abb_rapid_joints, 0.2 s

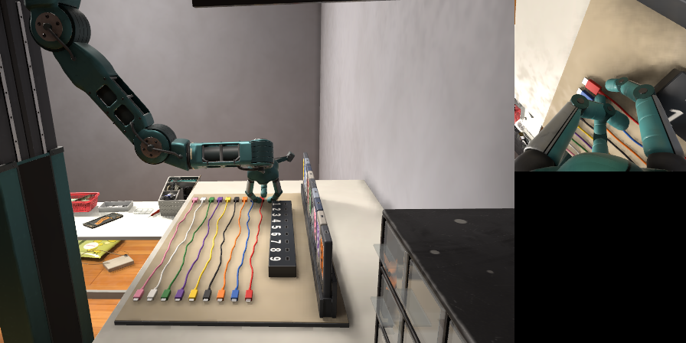R joints -12 29 61 67 -89 91, 498 259 30, -9 45 -89, 16 -88 -45, 28, tips 0 30 106, 16 9 152, -16 9 152. Torso joints 731. Base. Camera 759 -858 436, -23 93 -27, 97 24 -3
MoveAbsJ [-11.9,29.4,61.5,67.0,-89.3,91.4], vmax, fine, tool0;
g_MoveTo 27.5;
Set_thumb [0.0,29.9,106.2];
Set_index [15.7,9.1,152.3];
Set_middle [-15.7,9.1,152.4];
Set_torso [730.8];
Set_base [0.0,0.0,0.0];

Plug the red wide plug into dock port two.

MoveAbsJ [-11.9,31.8,57.1,67.0,-88.5,89.7], vmax, fine, tool0;
g_MoveTo 27.0;
Set_thumb [0.0,29.8,106.1];
Set_index [15.9,9.8,152.7];
Set_middle [-15.9,9.8,152.7];
Set_base [-0.1,0.0,0.0];
